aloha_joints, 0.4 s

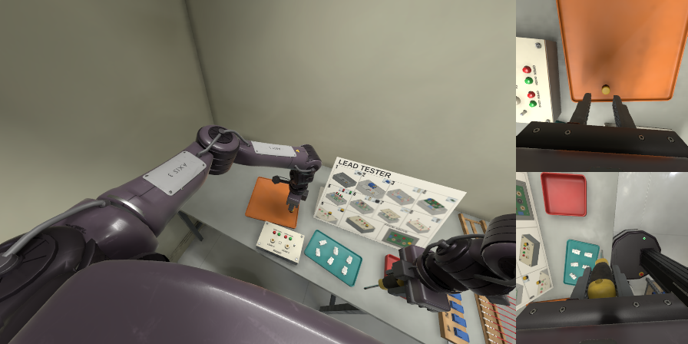R joints 119 77 -129 139 -78 -4 58, 305 -281 233, 0 1 -100, -100 -2 0, 33. L joints 78 2 -110 57 -67 1 55, 527 12 83, -1 1 -100, 100 -3 -1, 35. Torso joints 829. Base. Head 20 50. Camera 128 22 755, 60 22 -77, 34 -94 0
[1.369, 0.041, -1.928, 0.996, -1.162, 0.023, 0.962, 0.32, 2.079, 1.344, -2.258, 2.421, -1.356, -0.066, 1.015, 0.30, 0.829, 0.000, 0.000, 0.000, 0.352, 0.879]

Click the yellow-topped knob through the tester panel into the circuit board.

[1.321, -0.035, -1.956, 0.855, -1.125, 0.042, 0.915, 0.32, 2.093, 1.449, -2.253, 2.397, -1.413, -0.075, 0.986, 0.00, 0.829, 0.000, 0.000, 0.000, 0.351, 0.879]
